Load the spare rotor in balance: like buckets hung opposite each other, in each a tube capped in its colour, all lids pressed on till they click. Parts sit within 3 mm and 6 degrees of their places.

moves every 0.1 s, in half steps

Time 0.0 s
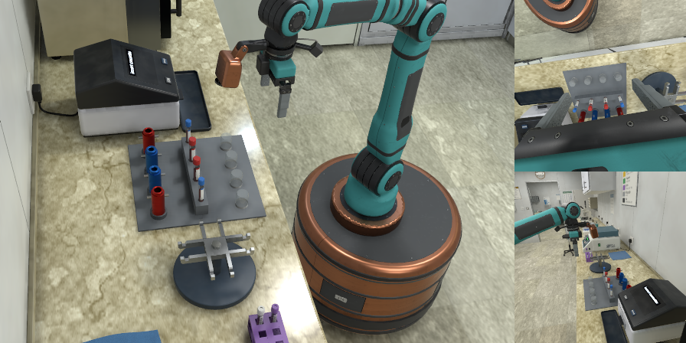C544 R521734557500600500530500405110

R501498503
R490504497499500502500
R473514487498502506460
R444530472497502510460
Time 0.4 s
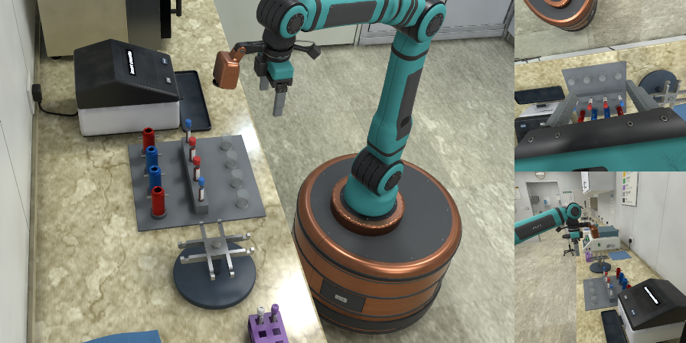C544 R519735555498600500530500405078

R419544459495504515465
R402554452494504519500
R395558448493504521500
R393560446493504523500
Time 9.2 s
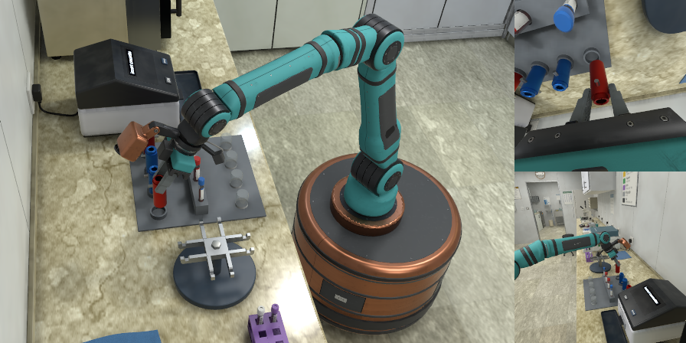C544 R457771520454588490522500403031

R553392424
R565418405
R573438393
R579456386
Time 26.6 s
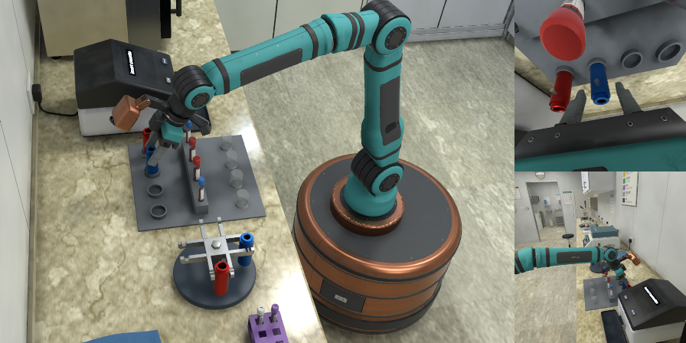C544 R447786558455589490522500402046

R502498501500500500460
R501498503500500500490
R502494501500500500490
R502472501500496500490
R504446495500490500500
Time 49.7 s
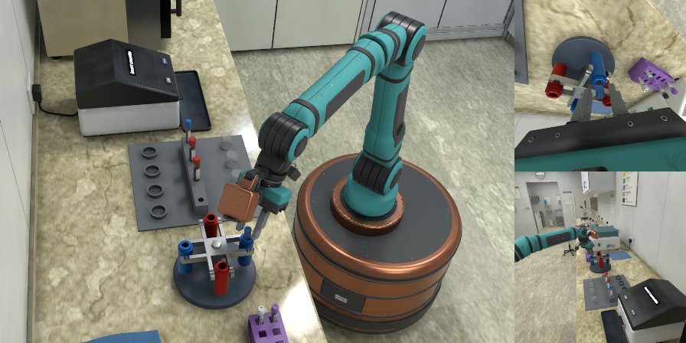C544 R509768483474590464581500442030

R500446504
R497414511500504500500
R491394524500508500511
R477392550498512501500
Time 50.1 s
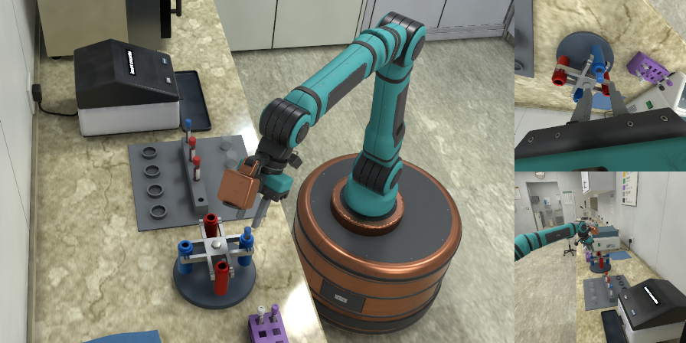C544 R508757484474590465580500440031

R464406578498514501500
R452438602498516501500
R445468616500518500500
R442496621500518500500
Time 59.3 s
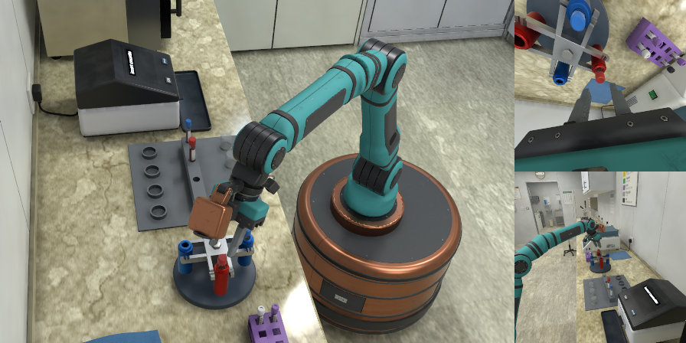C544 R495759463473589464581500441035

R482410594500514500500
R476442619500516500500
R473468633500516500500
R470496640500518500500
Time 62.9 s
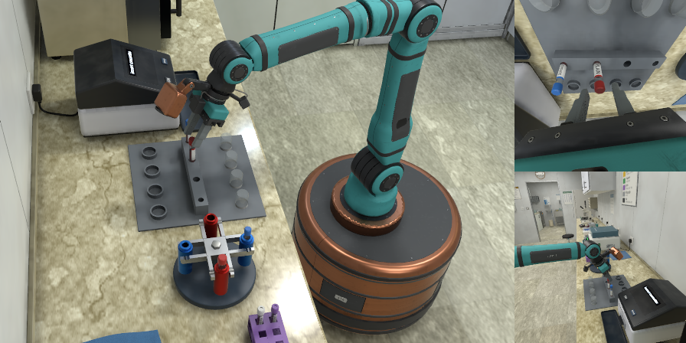C544 R473775564462590480546500411041

R502512501
hold
hold
R502498501500500500460
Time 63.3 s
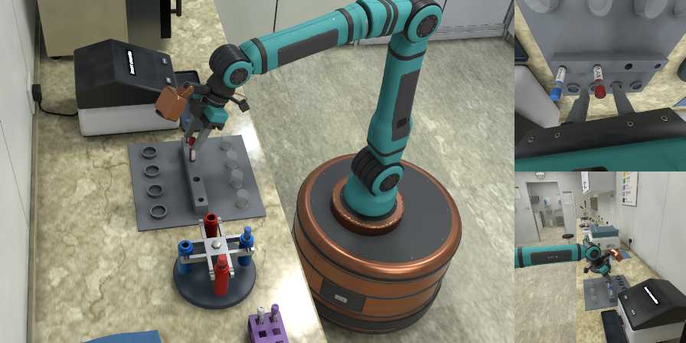C544 R473778564462590480546500411041

hold
hold
hold
R502492501
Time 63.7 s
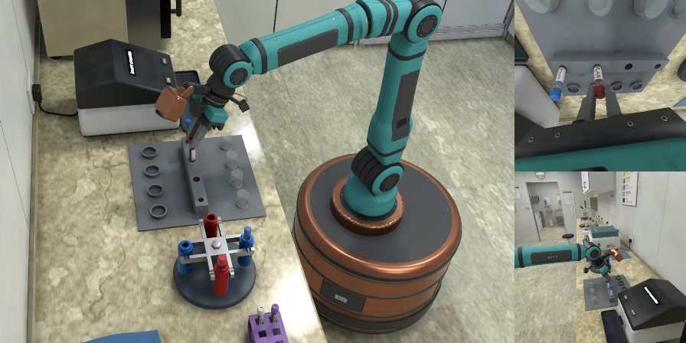C544 R473778564462590480546500411017

R502470501
R502442501
R503404499500496500500
R504376493500494500500
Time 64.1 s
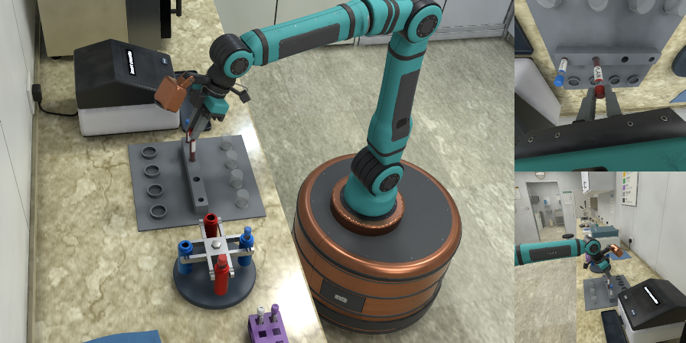C544 R473768563462590480547500412017

R506360483500490500500
R509358468500488500500
R515368445500484500500
R520382421499484502500
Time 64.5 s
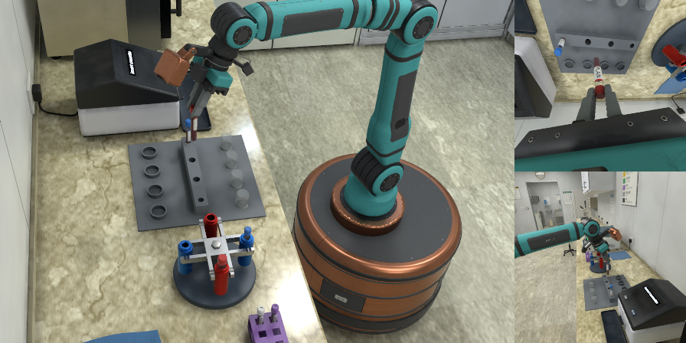C544 R474748559463590478552500415017

R524408397499484502500
R529432379499482502500
R531462364498482499500
R534482359498482499500
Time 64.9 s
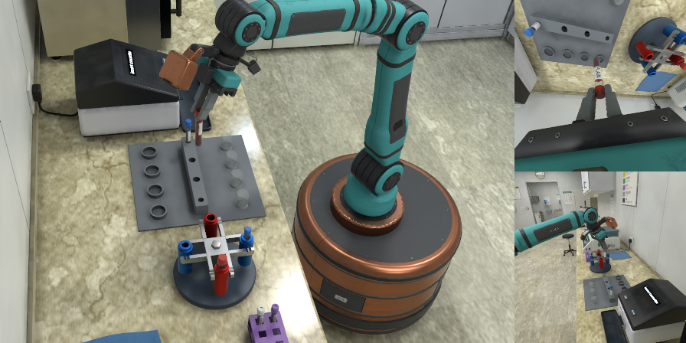C544 R478735540465590474560501420017

R533498356498484499500
R534506357500484500500
R535512356500484500500
R534516359497484500500
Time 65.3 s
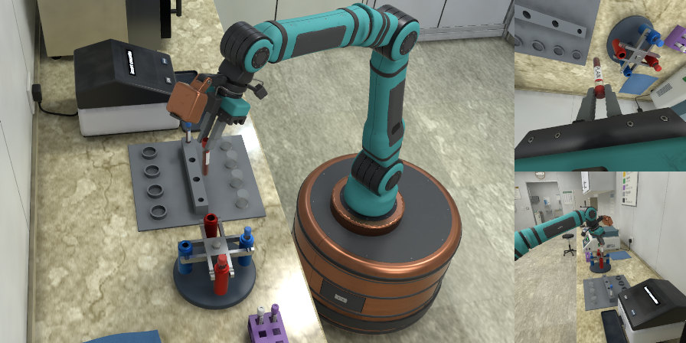C544 R484736513468590471568501427017

R531528373497486500500
R525542394497488500500
R517548432499490498500
R510544465
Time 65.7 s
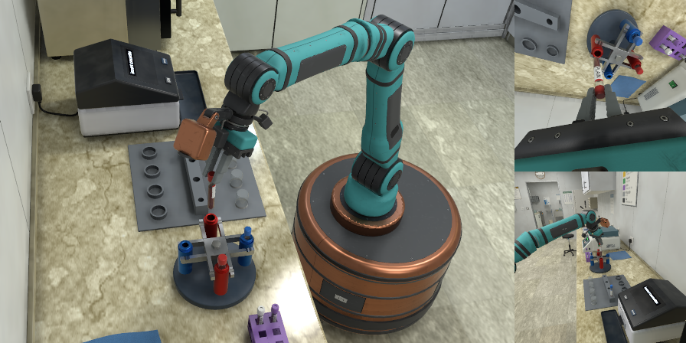C544 R488742497470590469573500431017

R505528491
hold
hold
hold
hold
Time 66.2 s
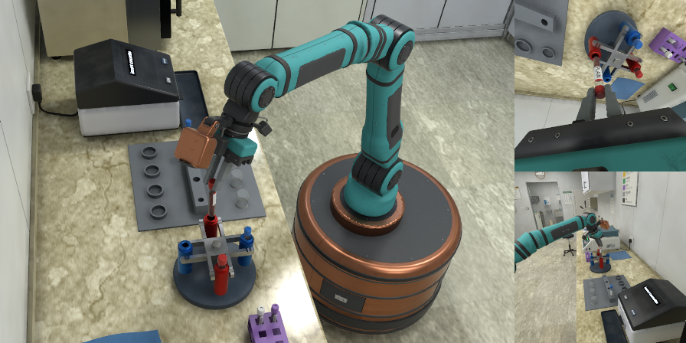C544 R488746495471590468574500432017

hold
hold
R501496504
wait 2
R501502504500500503500
R500508503
R500518503
R500526503
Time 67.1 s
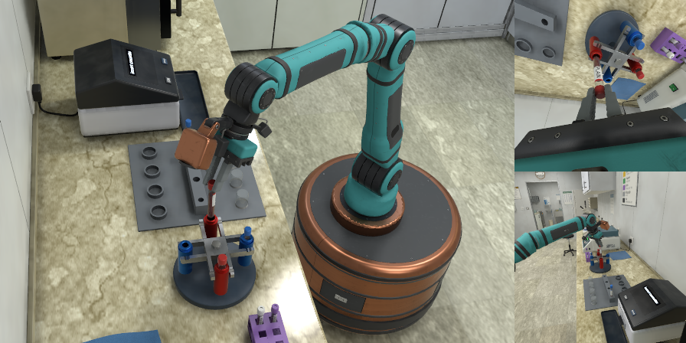C544 R488747496470590468574500432017

R501548504
R501568504
R502584503
R502586503
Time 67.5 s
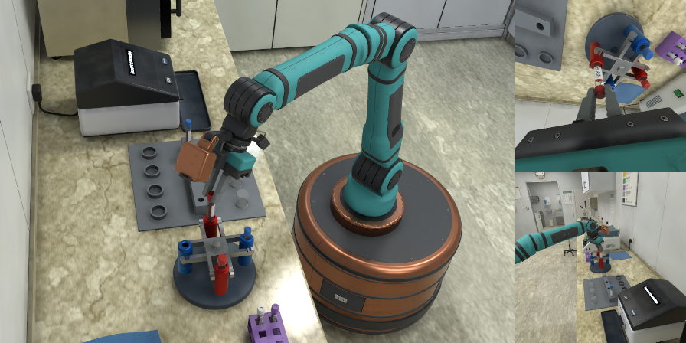C544 R488756496470590468574500432017

R502570503
R502548503
R502524503
hold
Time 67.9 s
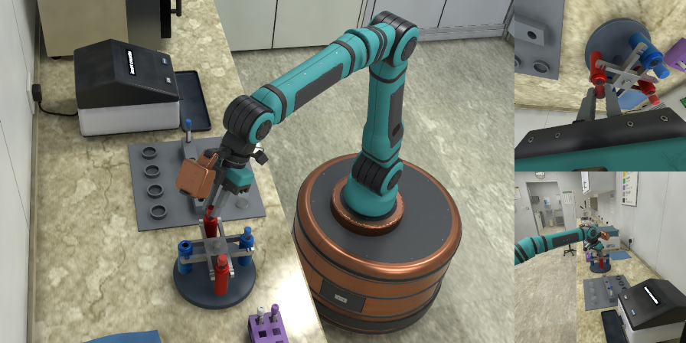C544 R488767496470590468574501432017

hold
hold
R500498503500500500516
hold
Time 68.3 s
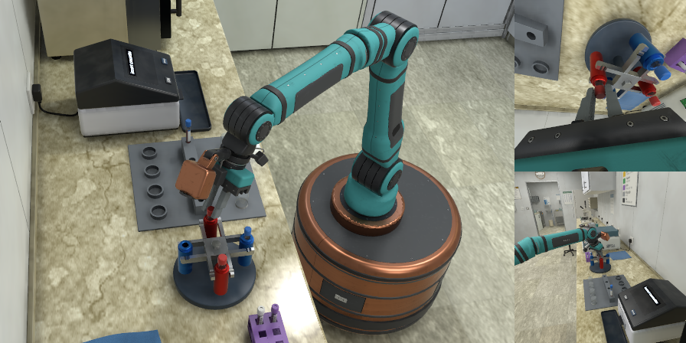C544 R488768496470590468574501432030

hold
hold
R502492503
R502472503
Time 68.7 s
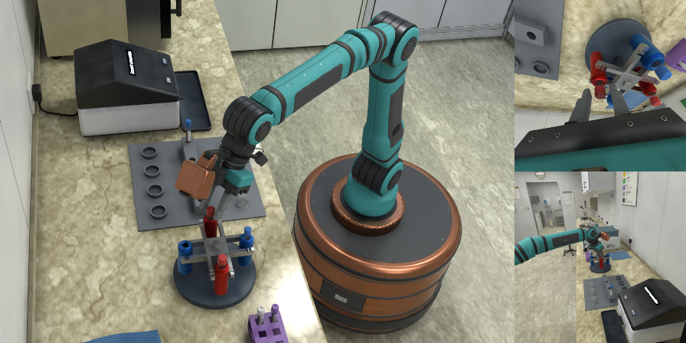C544 R488768496470590468574501432033

R501446504
R498412514499504498500
R495394529499510498505
R488394558498514501500
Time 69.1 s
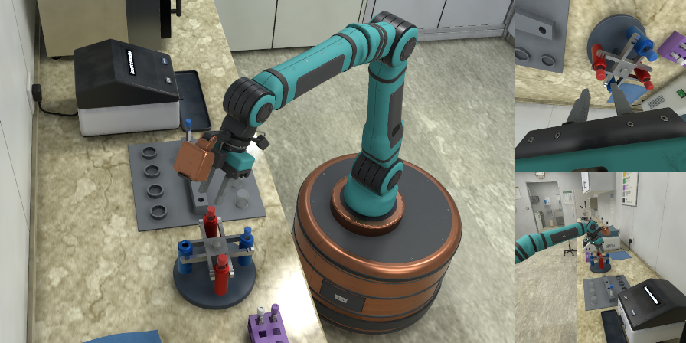C544 R487755498470590469572500430038

R483412589498516501500
R478444615498518501500
R474474629500518500500
R473500634500518500500
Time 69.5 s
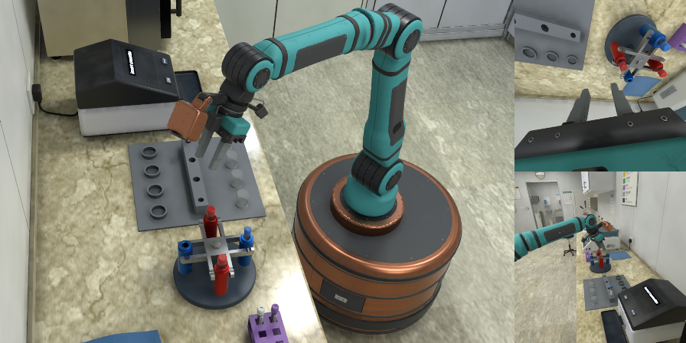C544 R483746516466590471564499423038

R471516634501518501500
R473528634501520501500
R473532635501520501500
R474538633500520500500
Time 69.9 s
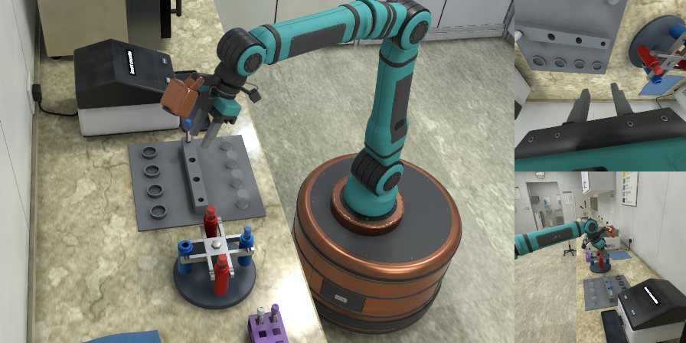C544 R478751538463590475556500417038

R473538632500520500500
R473540632502520501500
R475538632502518501500
R474538632502518501500
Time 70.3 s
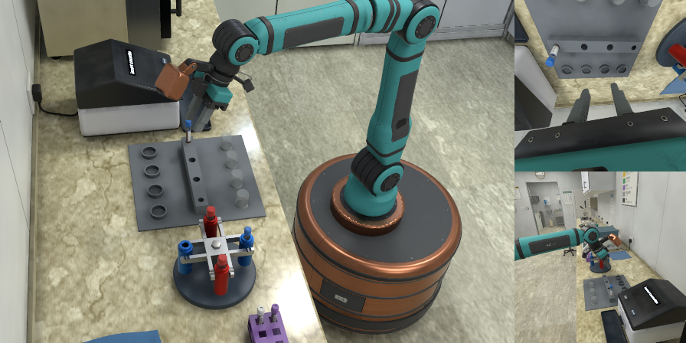C544 R474758560461590479546499411038

R475538629502516501500
R475542618502516501500
R481544602502514501500
R487542570
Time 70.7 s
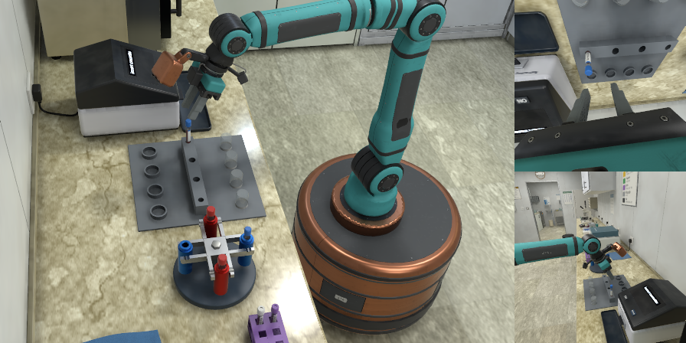C544 R470765579459589483538500408038

R493538539500506500500
R499524515
hold
hold
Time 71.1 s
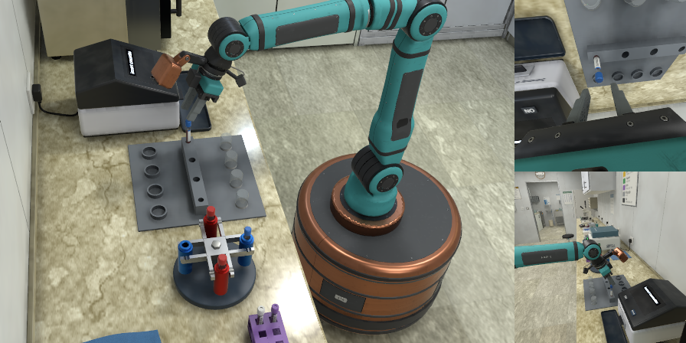C544 R469769582459589483537500407038

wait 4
R501498498
hold
hold
hold
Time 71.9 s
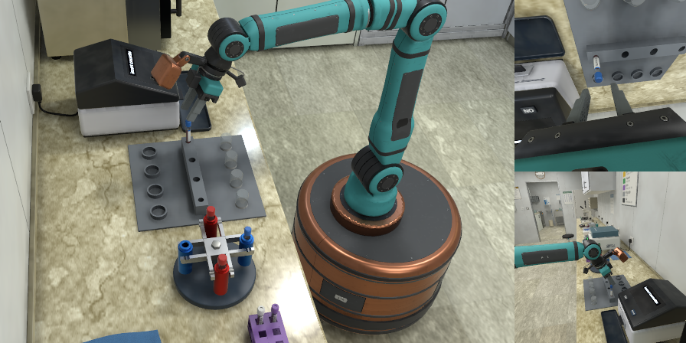C544 R469769581459590483537500407038

hold
R502510501
R502524501
R502538501
R502542501
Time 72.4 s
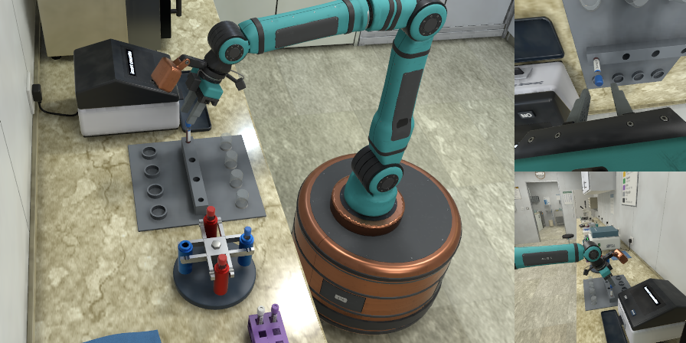C544 R469772581459589483537500407038

R502534501
R504524502
R504512502
hold
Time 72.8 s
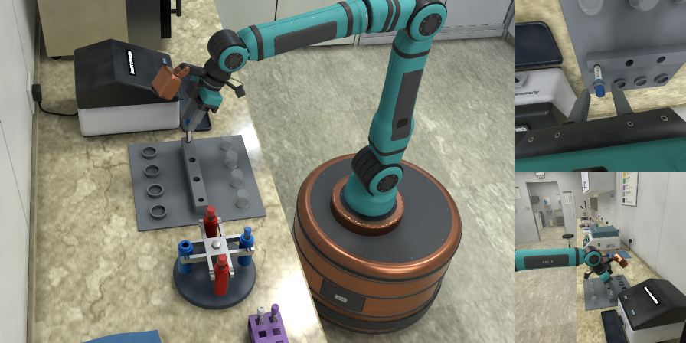C544 R469778581459590483537500407038

hold
R502498501500500500462
hold
hold
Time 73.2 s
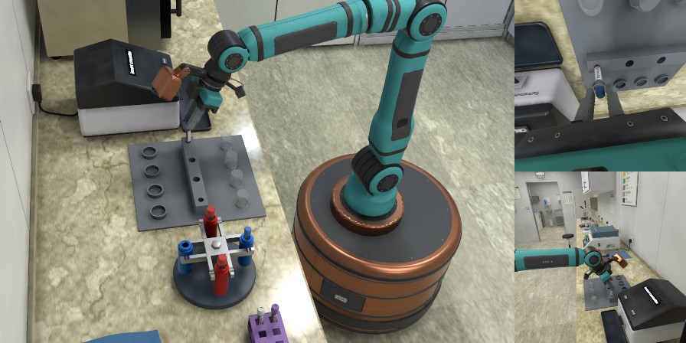C544 R469778581459590483537500407015

hold
R502492501
R502470501
R501442498
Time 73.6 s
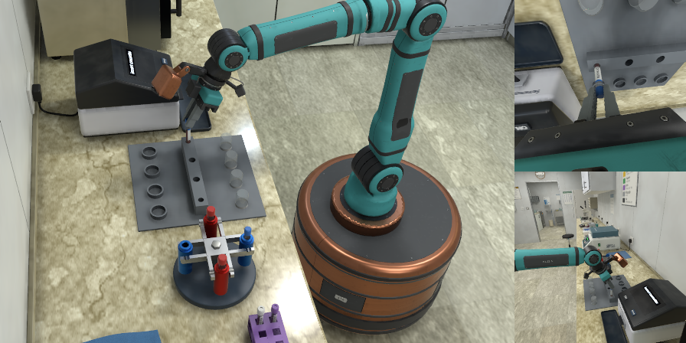C544 R469776581459590483537500407014

R502404496500496500500
R503378490500494500500
R503364475500490500500
R505364455500488500500
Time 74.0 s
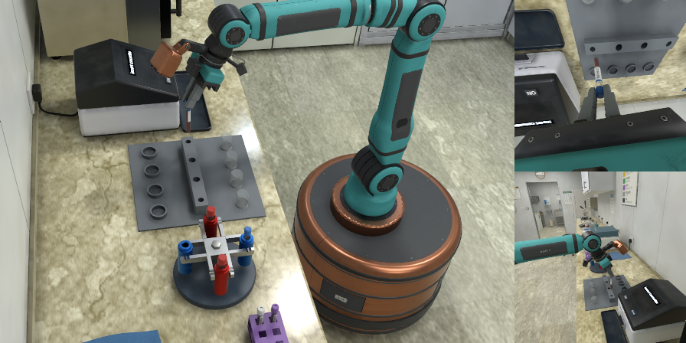C544 R469760580459590482539500408014

R504376430500486500500
R506390408500484500500
R508410388500484500500
R510428373499484502500
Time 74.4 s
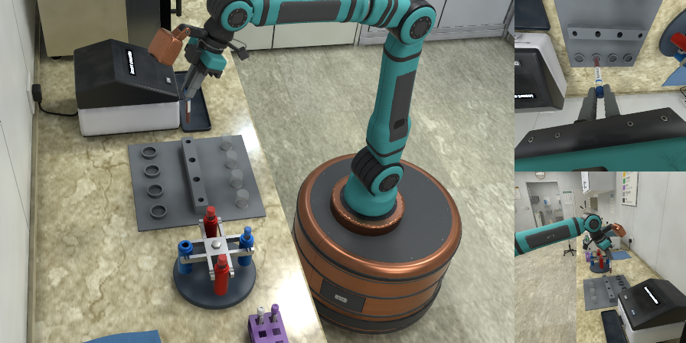C544 R470739564461590479548500412014

R510448364499484502500
R511462359499484502500
R510474356498484499500
R510484354498482499500
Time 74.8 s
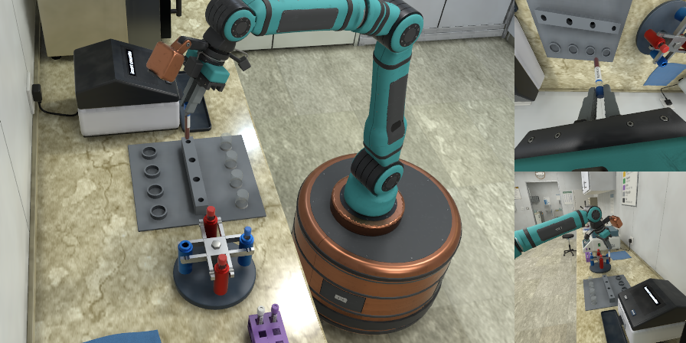C544 R471733540463590476555501417014

R510492352498482499500
R512498353497482500500
R512502353497484500500
R511502355497484500500
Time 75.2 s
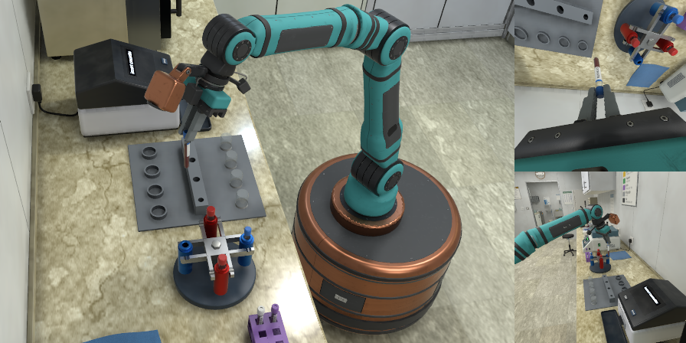C544 R473733519465590472563500422014

R510502354500484500500
R509502356500484500500
R510506356500484500500
R510516362497486500500
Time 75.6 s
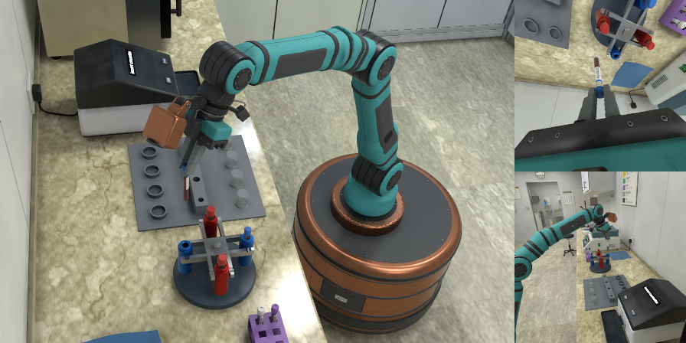C544 R474734494468590470569501428014

R509536379497486500500
R509556406497488500500
R505560444
R504550473
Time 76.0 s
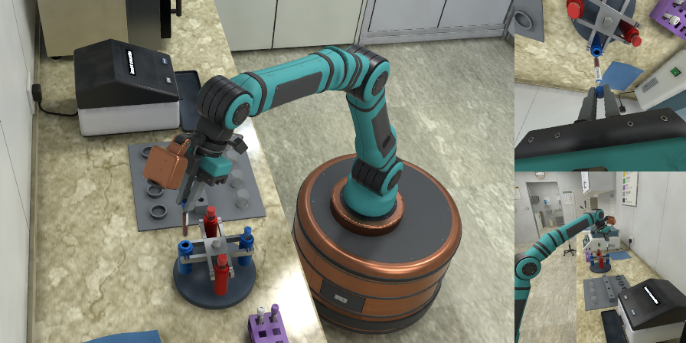C544 R475743476470590467574500433014

R502530493500498500500
hold
hold
hold
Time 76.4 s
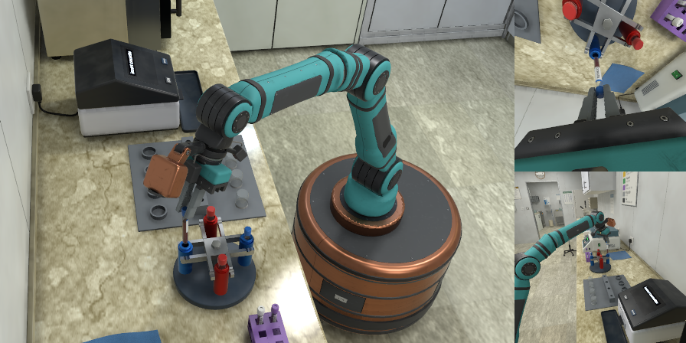C544 R475746475470590467575500434014

hold
hold
hold
R501496504
R502496506
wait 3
R501502504
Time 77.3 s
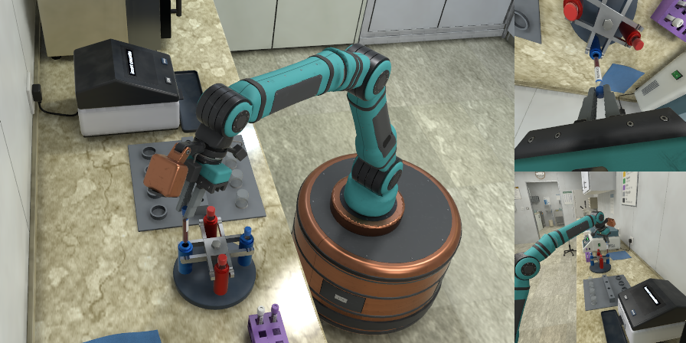C544 R475746475470590467575500434014

R501508504
R501518504
R502526503
R502548503
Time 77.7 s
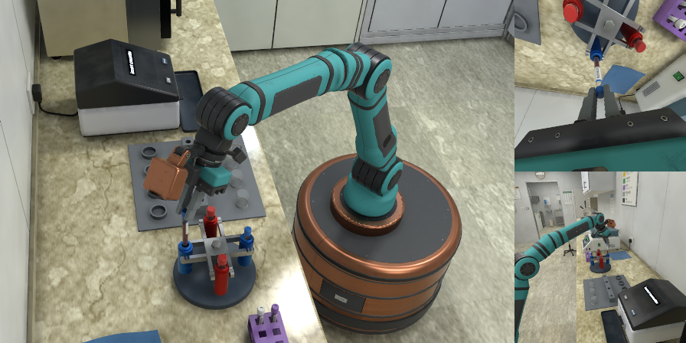C544 R475748476470590467575500434014

R502568503
R501584502
R501586502
R501570502
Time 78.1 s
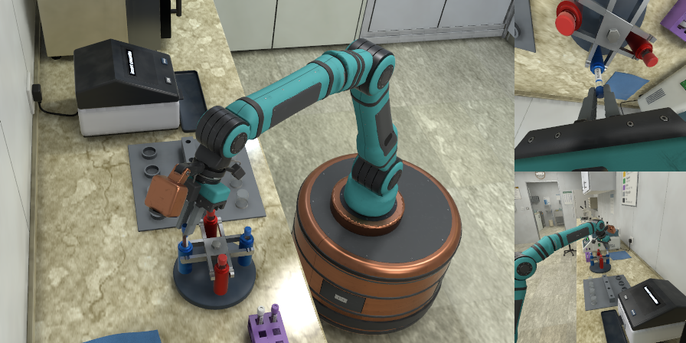C544 R475760476470590467575500434014

R502546503
R502522503
hold
R501500504
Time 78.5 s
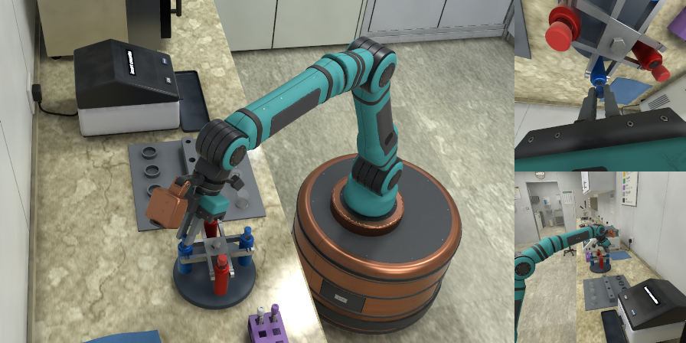C544 R475768475470590467575500434014

hold
hold
R502496503500500500516
hold
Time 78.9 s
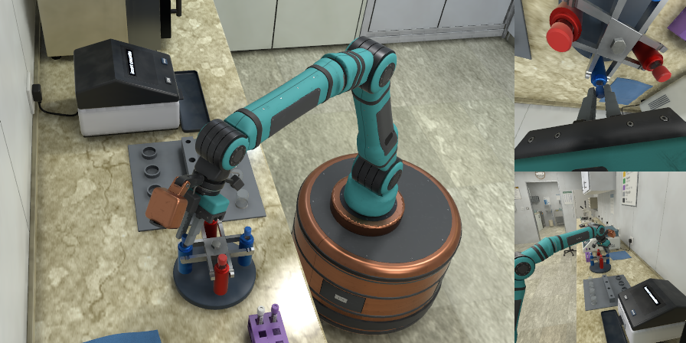C544 R475768476470590467575500434026

hold
hold
R501484502
R501462502
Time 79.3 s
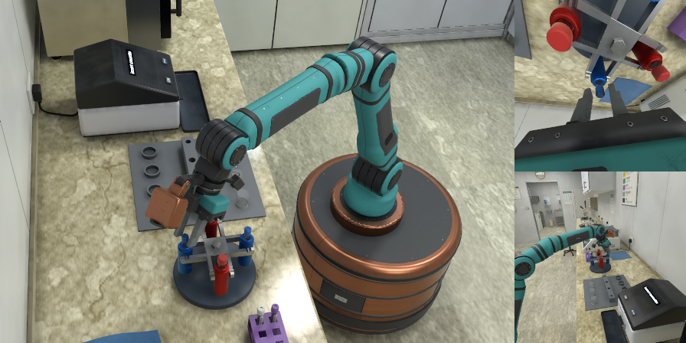C544 R475767476470590467575500434030

R504432509
R511406521498502501500
R522404546498502501525
R539424574500504500500
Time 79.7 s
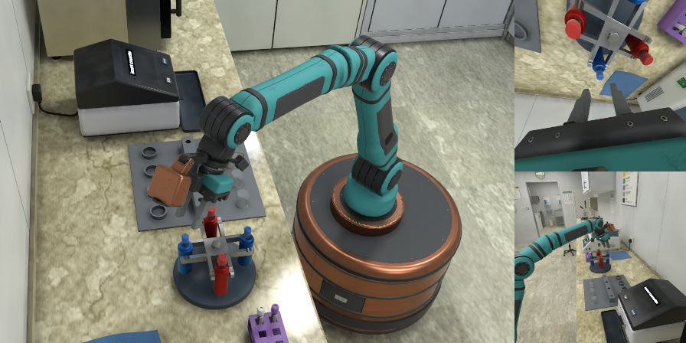C544 R477755478470589467574500433036

R553460598500504500500
R562494612
R562520617500504500500
R561536618500504500500
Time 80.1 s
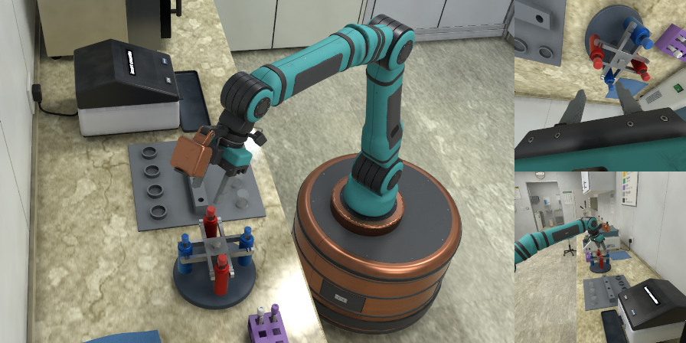C544 R487753497469589467573500431055

R560546616502506499500
R562548614502506499500
R561552611502506499500
R559556610
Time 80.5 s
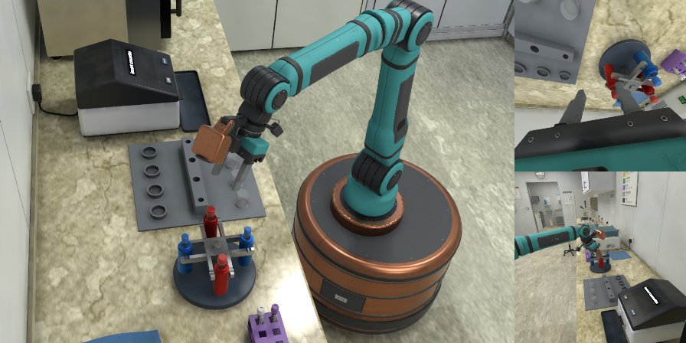C544 R497761515468590469571500429055

R555566606502504499500
R551578598500504500500
R544588581500504500500
R532592560500504500500
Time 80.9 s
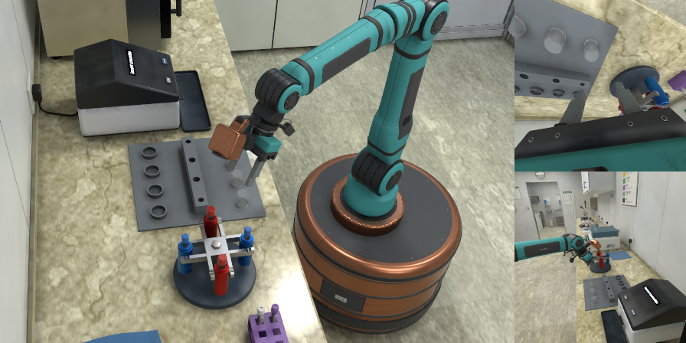C544 R504773529468589469569500428055

R521584538
R510568520501502499500
R505542509
R504520504
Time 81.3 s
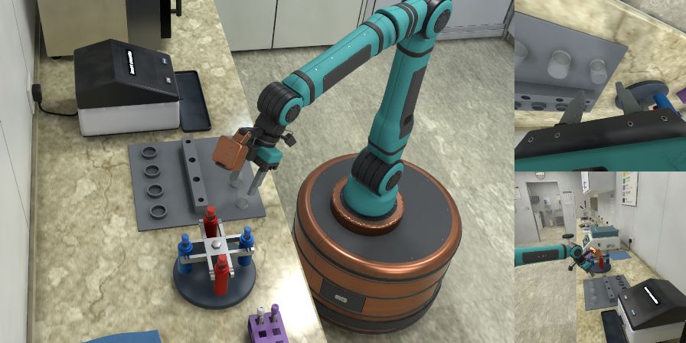C544 R506786534468590470568500427055

hold
hold
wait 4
R501498499
hold
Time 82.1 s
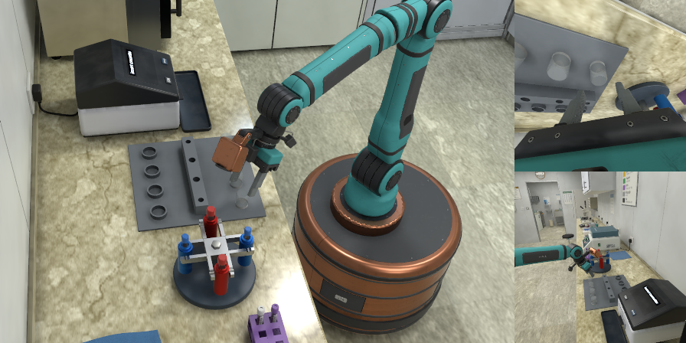C544 R506786534468590470568500427055

hold
hold
hold
R501512504
R501528504
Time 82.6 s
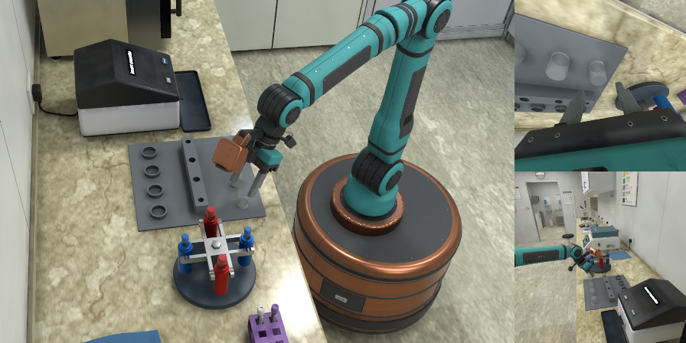C544 R506787534468590470568500427055

R503546503
R501552501
R501544501
R501530501
